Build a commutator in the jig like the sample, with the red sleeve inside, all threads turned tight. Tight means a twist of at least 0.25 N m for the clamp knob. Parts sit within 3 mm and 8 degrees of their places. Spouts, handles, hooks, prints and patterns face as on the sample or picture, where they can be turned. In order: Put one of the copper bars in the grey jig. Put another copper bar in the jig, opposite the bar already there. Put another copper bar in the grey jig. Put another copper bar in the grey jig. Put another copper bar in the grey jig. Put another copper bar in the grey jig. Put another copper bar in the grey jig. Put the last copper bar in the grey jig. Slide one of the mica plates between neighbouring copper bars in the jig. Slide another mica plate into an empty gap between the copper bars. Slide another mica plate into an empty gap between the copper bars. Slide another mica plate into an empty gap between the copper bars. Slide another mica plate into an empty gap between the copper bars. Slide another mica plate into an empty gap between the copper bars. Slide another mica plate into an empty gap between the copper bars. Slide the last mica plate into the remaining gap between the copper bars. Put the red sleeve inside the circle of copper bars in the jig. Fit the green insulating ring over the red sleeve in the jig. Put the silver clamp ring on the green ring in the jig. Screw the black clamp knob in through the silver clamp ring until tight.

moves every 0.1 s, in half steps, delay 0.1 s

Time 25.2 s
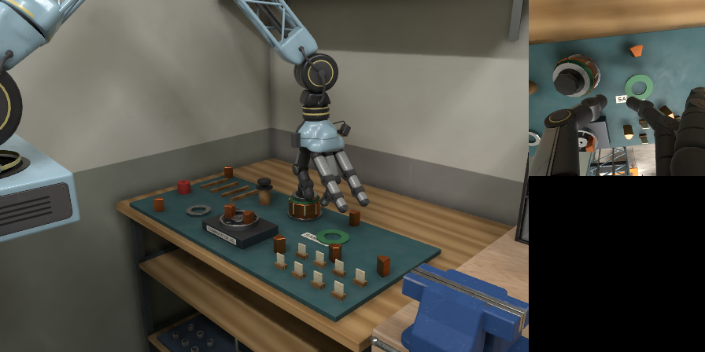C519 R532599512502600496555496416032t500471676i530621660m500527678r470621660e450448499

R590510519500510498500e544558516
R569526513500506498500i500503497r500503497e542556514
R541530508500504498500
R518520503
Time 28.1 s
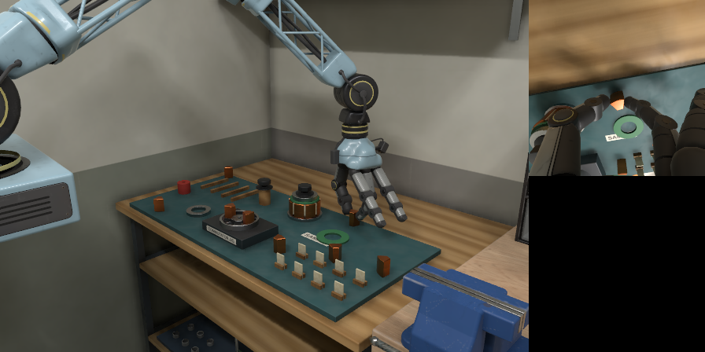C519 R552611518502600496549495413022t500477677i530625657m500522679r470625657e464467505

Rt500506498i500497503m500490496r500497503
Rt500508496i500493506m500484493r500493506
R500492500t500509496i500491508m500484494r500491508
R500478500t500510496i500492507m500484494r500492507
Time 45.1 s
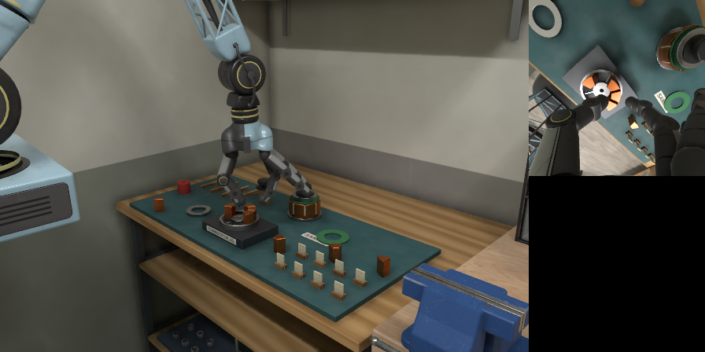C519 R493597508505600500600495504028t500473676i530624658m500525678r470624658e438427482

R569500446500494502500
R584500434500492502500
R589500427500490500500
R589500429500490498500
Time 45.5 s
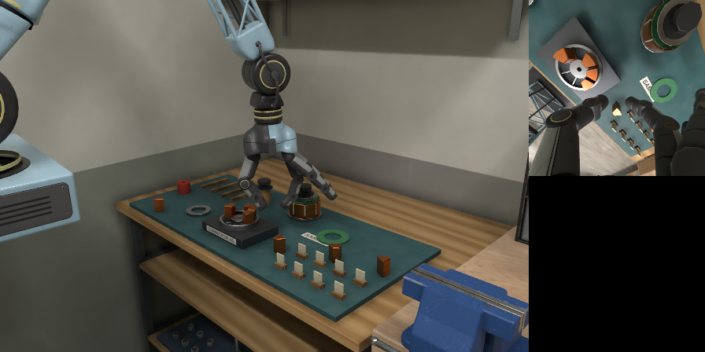C519 R508597495504600500599496510028t500473676i530625657m500525678r470625657e449429474

R591500430500492500500
R591500430500492500500
R591500428500492500500
R589500429500490498500
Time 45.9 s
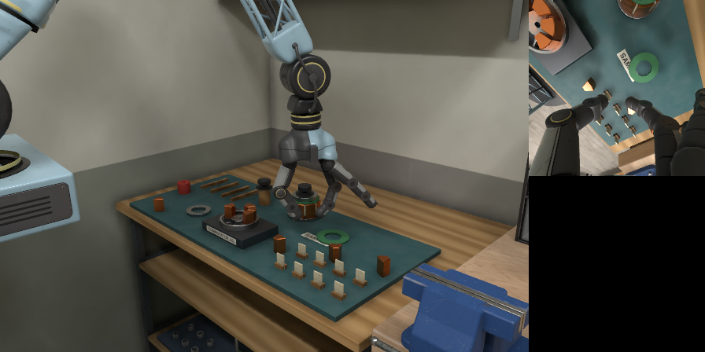C519 R524597483504600501599496515028t500473676i530625657m500525678r470625657e458432467

R591500430500492498500
R591500430500492498500
R591500430500492500500
R586504431498490500500
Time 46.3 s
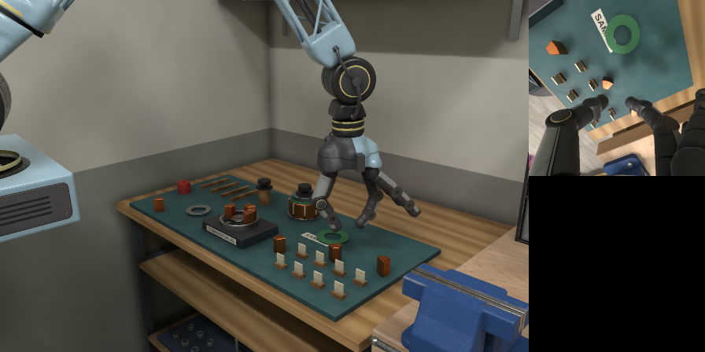C519 R545597467504600501597496522028t500473676i530625657m500525678r470625657e471438455

R570526442
R548546460500496498500
R524540480
hold
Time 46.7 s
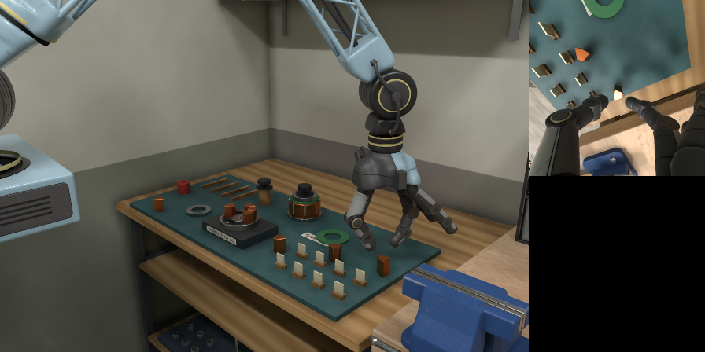C519 R556603458503600501596497526028t500473676i530625657m500525678r470625657e478444451

R500500502
hold
hold
hold
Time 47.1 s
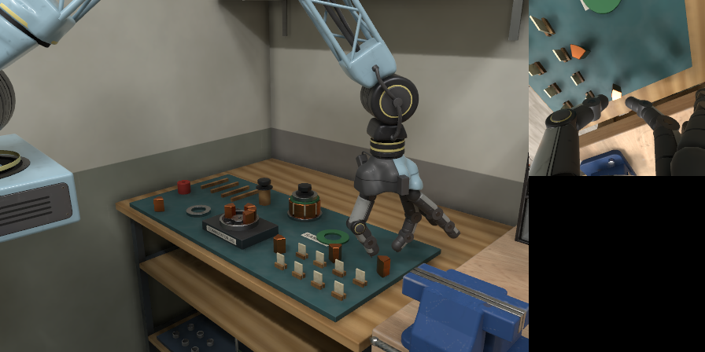C519 R556604458504600501596496526028t500473676i530625657m500525678r470625657e480446450

hold
hold
hold
R500510502500498500500
R499520504
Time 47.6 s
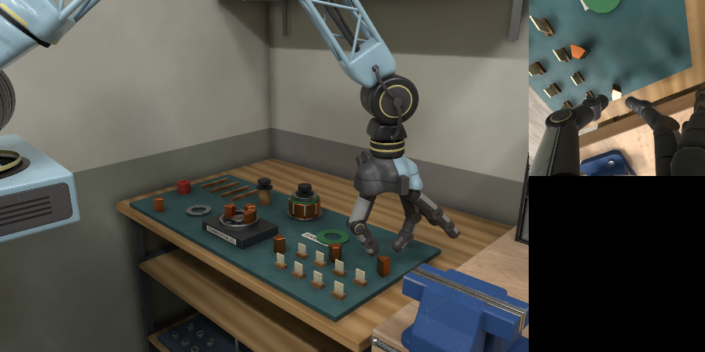C519 R556604458504600501596496526028t500473676i530625657m500525678r470625657e480446450

R499528504500498500500
R500528502
R500522502
R500516500
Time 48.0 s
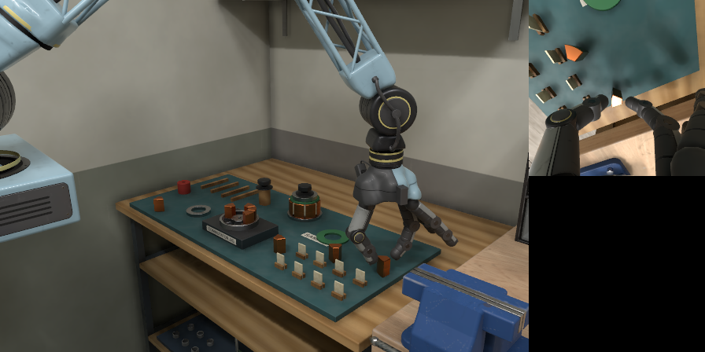C519 R556609458504600501596496527028t500473676i530625657m500525678r470625657e482448451

hold
hold
hold
R500500500
hold
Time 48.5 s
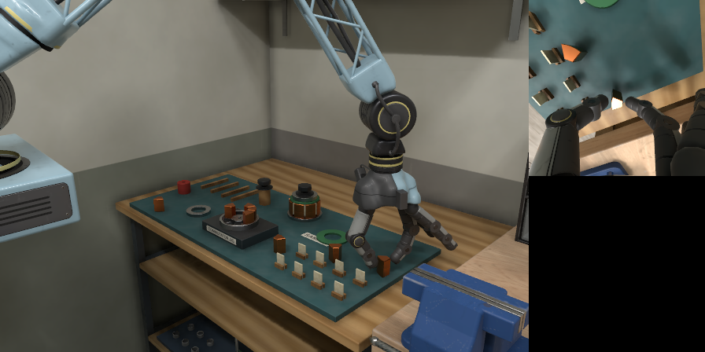C519 R556610458504600501596496527028t500473676i530625657m500525678r470625657e483450451

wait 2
Rt500503500m500496500
Rt500505500m500494500
hold
Rt500505500m500494500
Rt500505500m500494499
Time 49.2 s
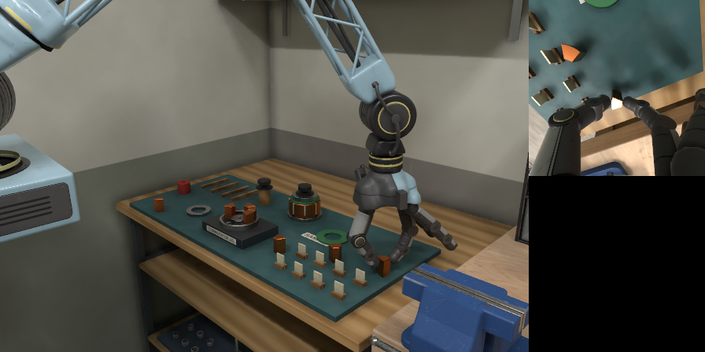C519 R556610458504600501596496527019t500477676i530625657m500520678r470625657e483450451

Rt500501500m500498499
Rt500503498i500498502m500493497r500498502
Rt500507497i500493506m500488495r500493506
Rt500509496m500485494
Ri500492506r500492506
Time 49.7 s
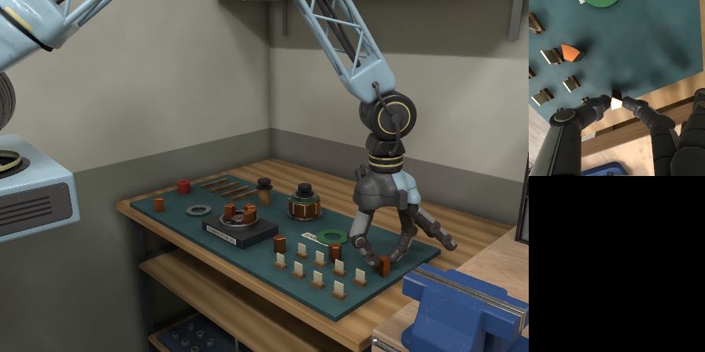C519 R556611458504600501596496527016t500479675i530621660m500518678r470621660e483450451

R500490500t500509497i500492506r500492506
R500476500i500492506r500492506
R488460508500498500500i500492505r500492505
R466446520500494500500i500492505r500492505
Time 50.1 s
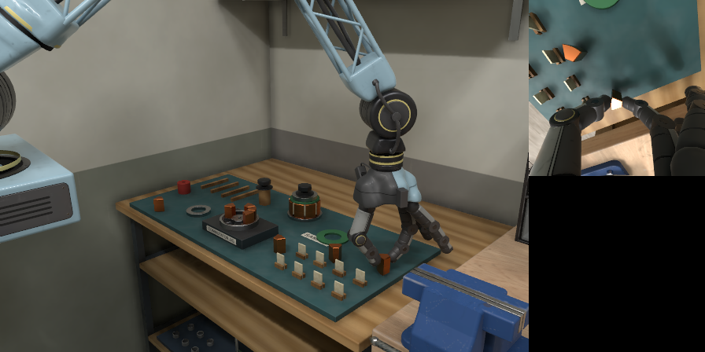C519 R556608458504600501596495527015t500479675i530612667m500517678r470612667e481447451

R440438536500490500500i500492505r500492505
R418436548500486500500i500492505r500492505
R406444554500484502500i500492505r500492505
R404458555500484502500i500492504r500492504
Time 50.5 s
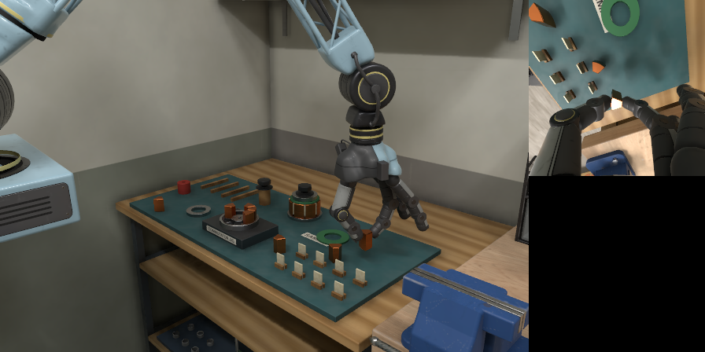C519 R546597465505600502594495533015t500479675i530604672m500517678r470604672e471438452

R406474556500484502500
R406488558500482502500
R404496557500482502500i500497501r500497501
R404500557500484502500
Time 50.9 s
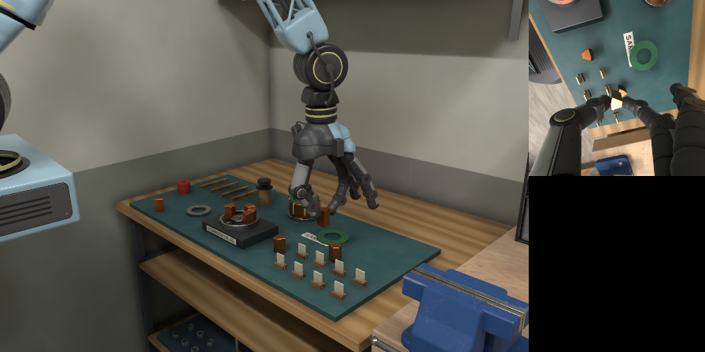C519 R524591477504600502589495546015t500479675i530596676m500517678r470596676e456427457

R404500555500484502500
R406500556500484500500
R404498555500484500500
R404498555500484502500
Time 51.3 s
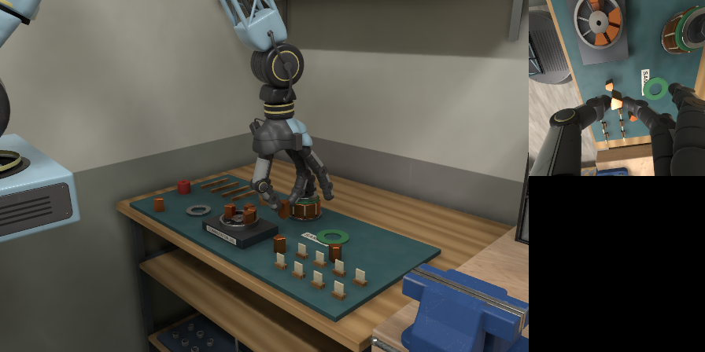C519 R504591489504600502583495555015t500479675i530594676m500517678r470594676e447423462

R406498556500484502500
R406500556500484502500
R415504549500484500500
R436514539500488500500
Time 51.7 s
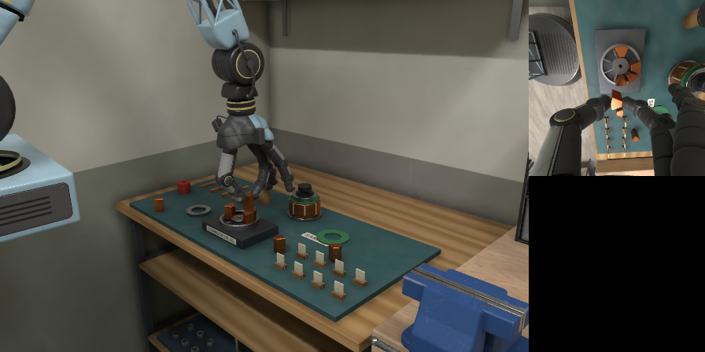C519 R488591499504600502577496563015t500479675i530594676m500517678r470594676e439420466

R461516523500494502500
R484510509
hold
R500498498502500500500
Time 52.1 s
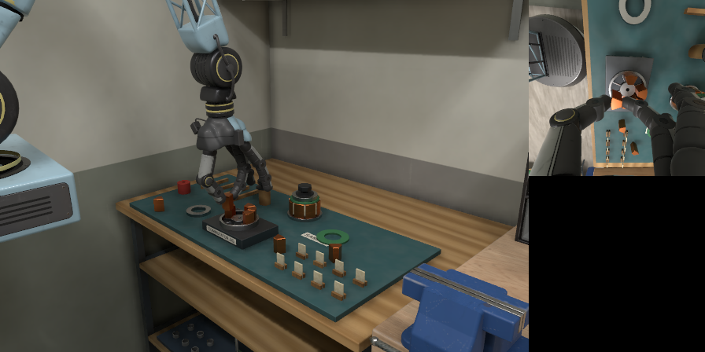C519 R478594504503600502573496568015t500479675i530594676m500517678r470594676e436421470

hold
hold
hold
hold
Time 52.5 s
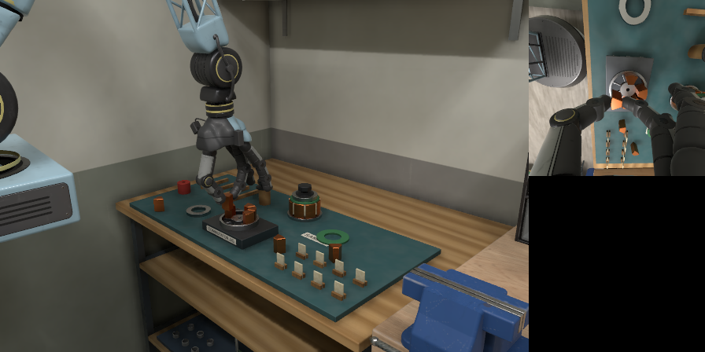C519 R478594504503600503573496568015t500479675i530594676m500517678r470594676e437421470

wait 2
R500506500
R500514500500502500500
R500520500
R500520500
R500520500
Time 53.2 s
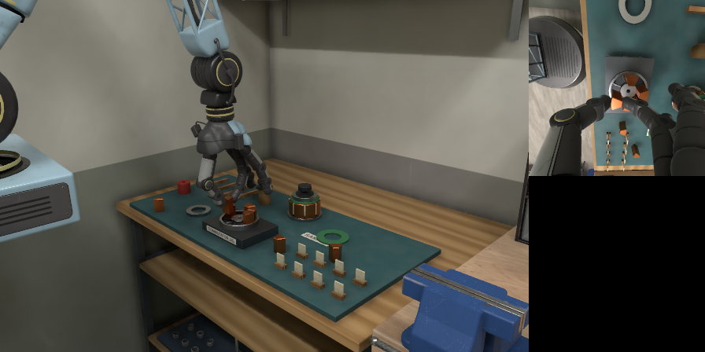C519 R478596504503600503574496567015t500479675i530594676m500517678r470594676e438422471

R500520500
R500518500
R500516500
R500514500
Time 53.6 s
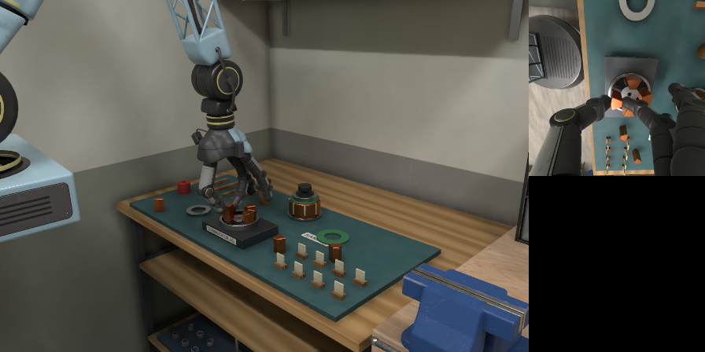C519 R478601504503600503574496567015t500479675i530594676m500517678r470594676e442425474

R500512500
R500510500
R500510498
R500508500
